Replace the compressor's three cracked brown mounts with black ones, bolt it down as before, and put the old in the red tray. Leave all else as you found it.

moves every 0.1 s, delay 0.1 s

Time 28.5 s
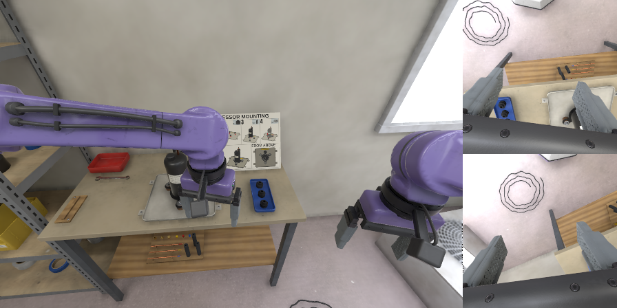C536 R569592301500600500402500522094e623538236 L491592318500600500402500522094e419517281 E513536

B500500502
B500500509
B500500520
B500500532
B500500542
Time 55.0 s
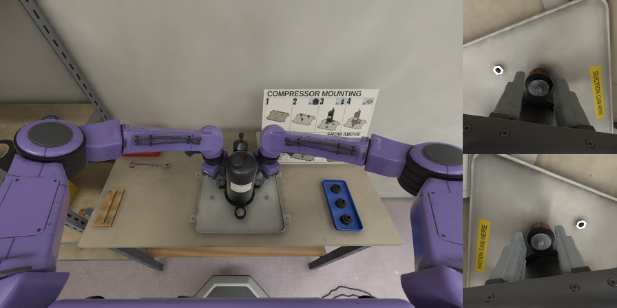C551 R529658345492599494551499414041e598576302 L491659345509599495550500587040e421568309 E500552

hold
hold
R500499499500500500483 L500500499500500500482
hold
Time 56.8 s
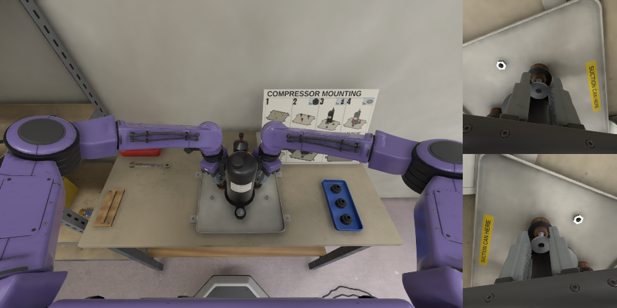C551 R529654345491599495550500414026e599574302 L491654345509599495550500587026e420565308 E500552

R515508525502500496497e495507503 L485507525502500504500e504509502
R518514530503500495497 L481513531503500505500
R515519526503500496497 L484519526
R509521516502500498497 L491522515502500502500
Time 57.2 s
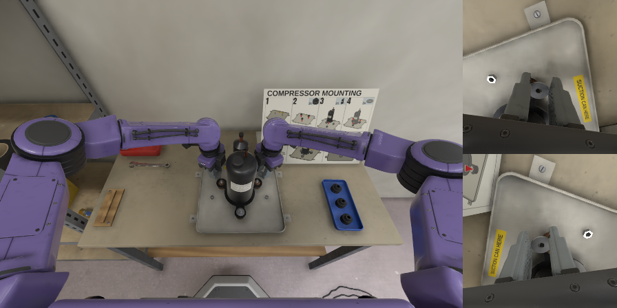C551 R534656354496600497550499414026e597576303 L485656353504600497550501587026e422568309 E500552

R503521505 L497521505
R501517500 L499517500
R501510500 L500510500
hold
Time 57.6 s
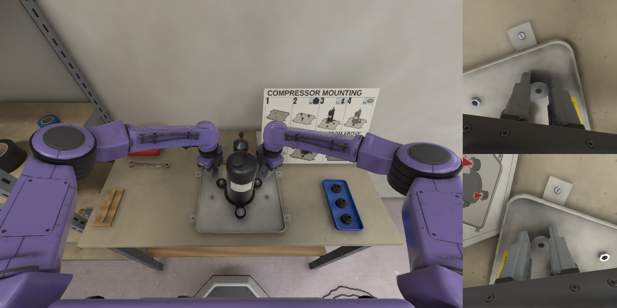C551 R536664356497600498550500414026e595579304 L484664356503600498550500587026e424572309 E500552

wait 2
R500499499500500500497
R500499500500500500497
R500499500500500500497
R500499500500500500497
R499499500500500500497
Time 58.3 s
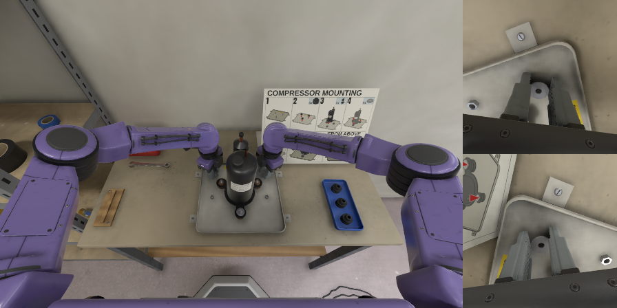C551 R536664356497600498550500414026e595579304 L484664356503600498550500587026e424572309 E500552

R500500500500500500497
R500500500500500500497
R500500500500500500497
R500500500500500500497
R500500500500500500514 L500500500500500500514
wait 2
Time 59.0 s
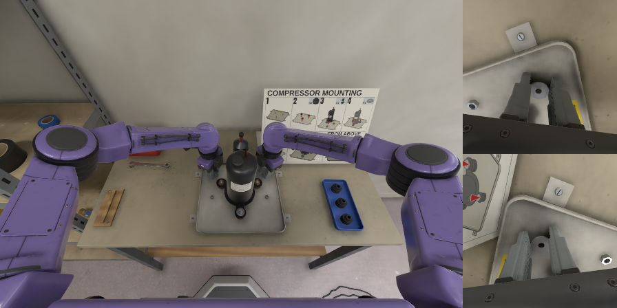C551 R536664356497600498550500414040e595579304 L484664356503600498550500587040e424572309 E500552

hold
R500494499500502500500 L500494500
R500484498500504501500e507494497 L500484500
R502474497499512502460e510489496 L498473494501498500500
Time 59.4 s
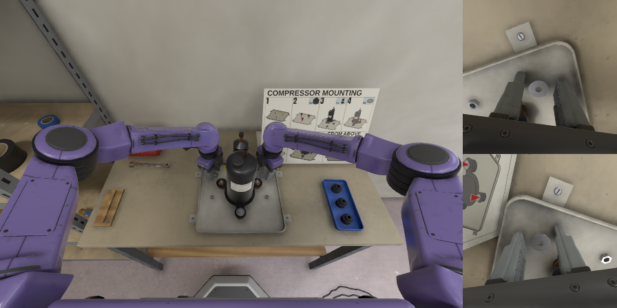C551 R536662356497600498549500413040e596577304 L484662356503600498550500587040e424570309 E500552

R504470494498524504500e516486492 L496467484502496501500e482475493
R505470492496534506500 L492470470503493501460e475474490
R505472490495539507500 L488483456505489501500
R503473489493539507500 L487494446506486500500
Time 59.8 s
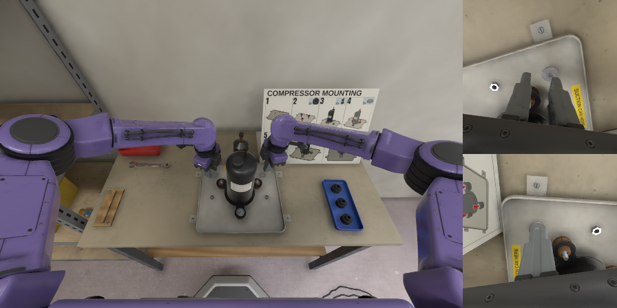C551 R537651354489599497513499401000e602572300 L482652347503600503542496590000e415561306 E500552

R501473488492539507500 L489499441506485500500e476477485
R500473487492539507500 L499500442506485500500e490480491
R499473487491539507500 L514500445507485500500e508482499
R497473486489538506500 L530501451507485499500e528483507
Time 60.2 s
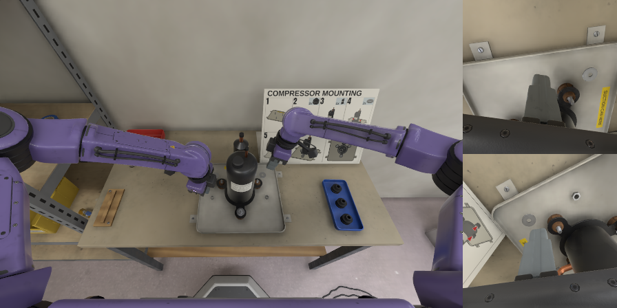C551 R538641349478598496464489407000e609566296 L481652326502599513524487596000e411553302 E500552

R495473485488538506500 L542500459507487499500e545487512
R493473485487538506500 L547500466506488499500e554490513
R491474483487537506500 L546500470505489499500e555494511
R489473482486536506500 L541500475504490498500e549497507
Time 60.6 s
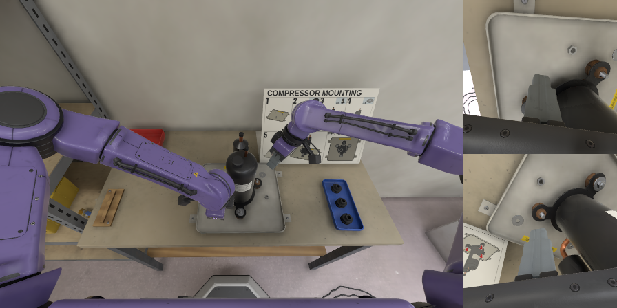C551 R535631343468595495427472438000e613560291 L497652312500598521508479597000e429549306 E500552

R487473481485535506500 L533500479504492498500e541497503
R488476483486531505500 L524500484503495498500e529499501
R490481487488525504500 L515499490502497499500
R493488491492516502500 L509499495501498499500
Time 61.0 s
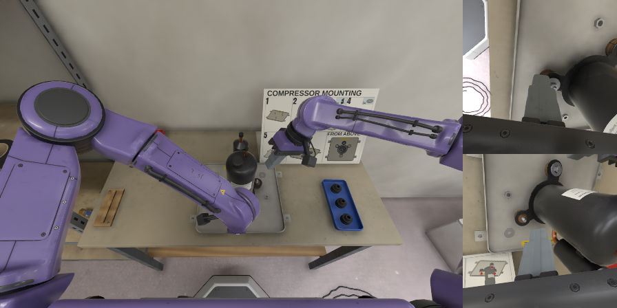C551 R531622337460591494412459477000e615556287 L507652306500597525500475597000e442548307 E500552

R496495496496508501500
hold
L500500500
hold
hold
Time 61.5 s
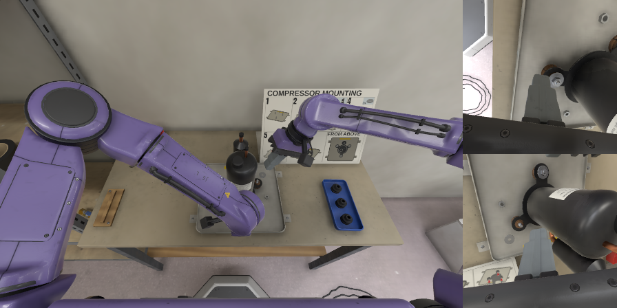C551 R530621336458591493411458485000e616555287 L508652305500597526499474597000e443548307 E500552

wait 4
L498506505
L496512509
L495515511
L496513510
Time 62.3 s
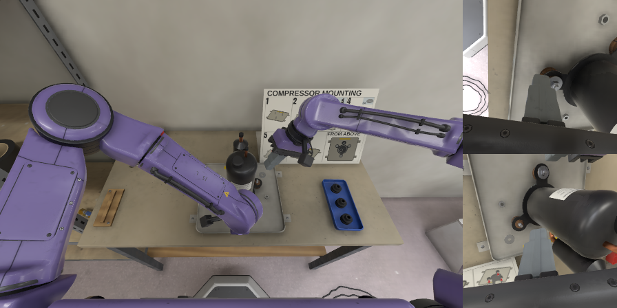C551 R530621336458591493411458485000e616555287 L507655308500597526499474597000e442550308 E500552

L497508510
L501503509
L513500507e506508502
L525500504500500500500e519508501
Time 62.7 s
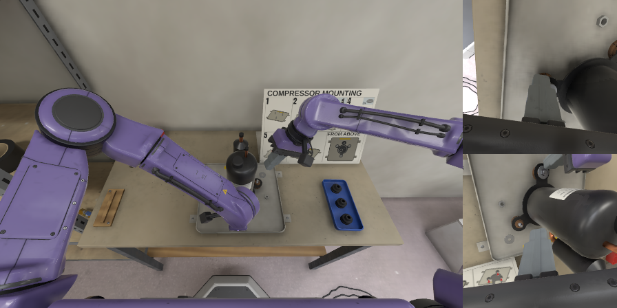C551 R530621336459591493411458485000e616555287 L507657311499597525499475597000e443552309 E500552

L526501499e521505500
L517501497e511503500
R504502501 L494501496
R499500500 L476499497
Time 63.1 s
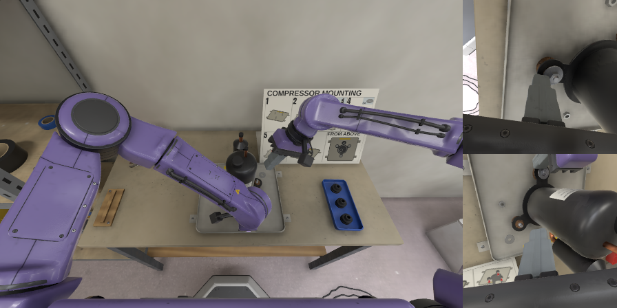C551 R529621336458591493411458485000e614555286 L511658309499597525499475597000e445554308 E500552

R496499499 L476498503
R497499499500500500500 L489499507
L512500507
L526501503
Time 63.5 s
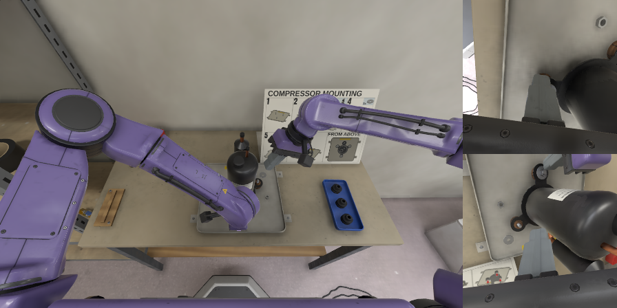C551 R530621336458591493411458485000e616555287 L507657311500597525499475597000e443552309 E500552

L526501500e521506500
L513501497e510503500
L491500496e493499500
L476499497e480495500
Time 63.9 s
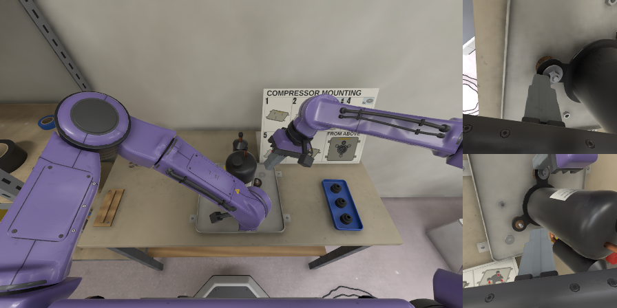C552 R530621336458591493411457485000e615555286 L512657309499597525499475597000e446553308 E500552

L477498502
L490499507
L511500507
L525501504
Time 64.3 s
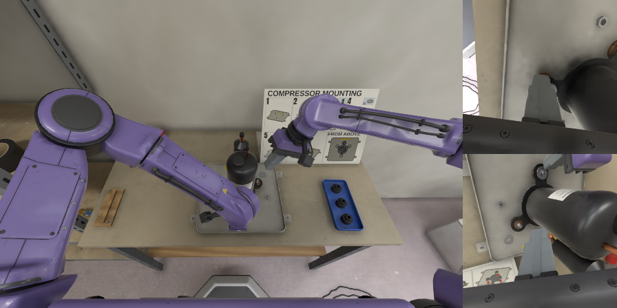C551 R530621336458591493411458485000e616555287 L507657311500597525499475597000e443552309 E500552

L525501501
L513501497
L491501496e493499500
L476500497e478498501
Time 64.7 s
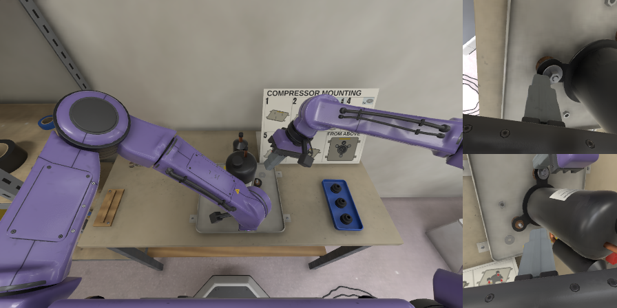C551 R530621336458591493411457485000e615555286 L512657309499597525499475597000e446552308 E500552

L477499503
L490499507
L512500507
L526500504
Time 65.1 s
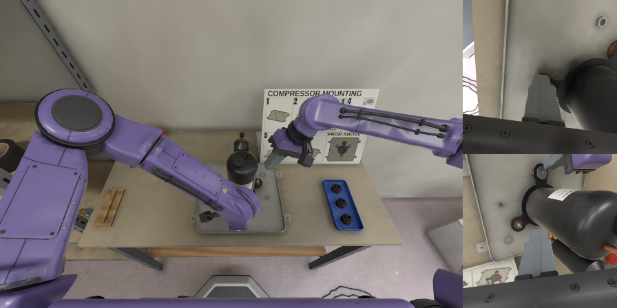C551 R530621336458591493411458485000e616555287 L507657311500597525499475597000e443552309 E500552

L526500500
L513501497
L491500496e492498500
L475499497e479496500
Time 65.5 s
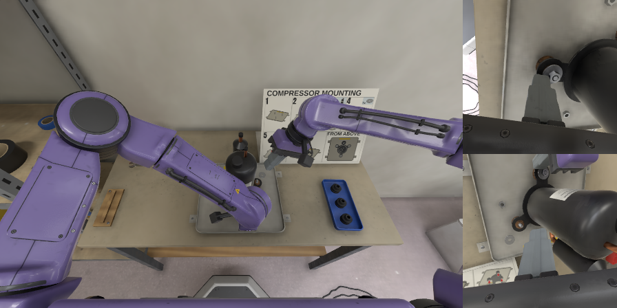C552 R529621336458590493411457485000e615555286 L512657309499597525499475597000e446552308 E500552

L477499502
L490500507
L512500507
L526500505
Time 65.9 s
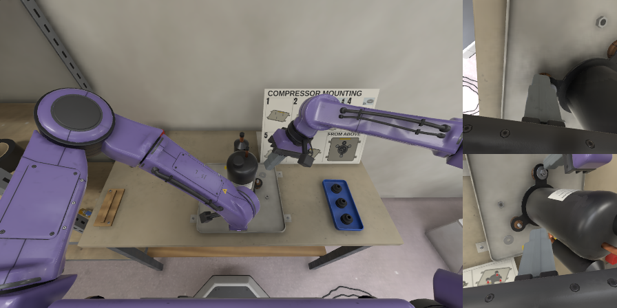C551 R530621336458591493411458485000e616555287 L507657311500597525499475597000e443552309 E500552

L525501501
L512501497e510503500
L491501496e493498500
L476499497e480496500
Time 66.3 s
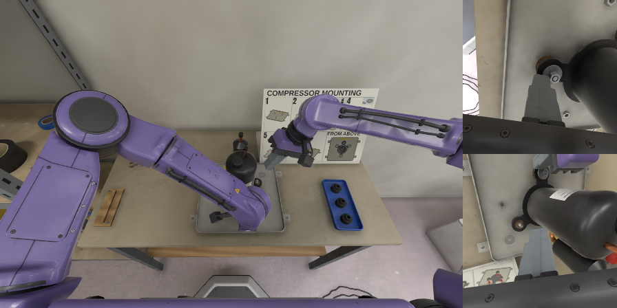C551 R530621336458591493411457485000e615555286 L512657309499597525499475597000e446552308 E500552

L477498502
L490499507
L512500507
L526501504
